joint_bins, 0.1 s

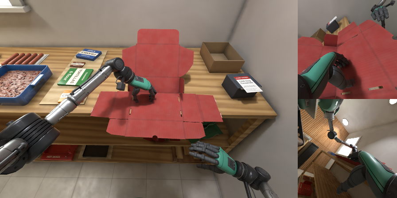R joints -15 27 0 82 134 -82 -119, 307 -175 791, 28 85 -45, 14 43 89, 96, tips 15 -12 123, 22 106 124, 4 106 125, -12 107 121, -28 104 103. L joints 53 21 -45 70 73 -73 -50, 551 49 867, -3 -1 -100, -21 98 0, 53, tips 15 -13 124, 21 -81 126, 4 -81 125, -12 -82 122, -27 -84 109. Torso joints 290. Base. Head 3 43. Camera 115 3 1345, 68 3 -73, 5 -100 0

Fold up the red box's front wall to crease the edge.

134 125 121 122 127 131 124 255 128 128 128 128 128 128 128 128 128 128 128 128 128 128 128 128 128 128 127 128 129 127 141 128 128 128 128 128 128 128 128 128 128 128 128 128 128 128 128 128 128 128 128 128
